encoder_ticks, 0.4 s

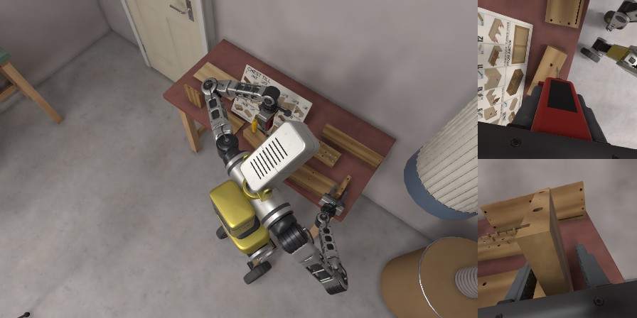R joints 21 49 -68 109 -51 -36 -80, 469 -132 83, 90 36 -24, 38 -93 0, 50. L joints 90 75 -67 132 106 -107 -12, 301 279 318, 0 0 -100, -95 -33 0, 42. Torso joints 474. Base. Camera -224 -326 1580, 22 37 -90, 84 -54 -2
2289,2603,1270,3283,1464,1641,1140,50,3075,2902,1288,3548,3257,830,1915,42,474,0,0,2048

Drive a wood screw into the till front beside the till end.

2292,2600,1270,3280,1467,1642,1138,10,3077,2902,1289,3548,3259,829,1916,32,474,0,0,2048
